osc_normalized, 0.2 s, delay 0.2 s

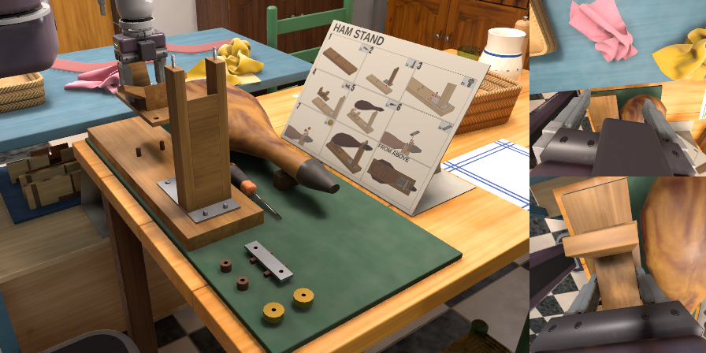R 340 84 921, 0 -2 -100, 100 -1 0, 62. L 413 365 1037, 0 0 -100, 96 -28 0, 94. Base. Camera -22 -930 1310, 47 73 -50, 84 -55 -1

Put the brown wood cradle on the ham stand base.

[-0.022, 0.103, -0.133, 0.000, 0.000, 0.000, -0.10, 0.000, 0.000, 0.000, 0.000, 0.000, 0.000, -0.99, 0.000, 0.000, 0.000]
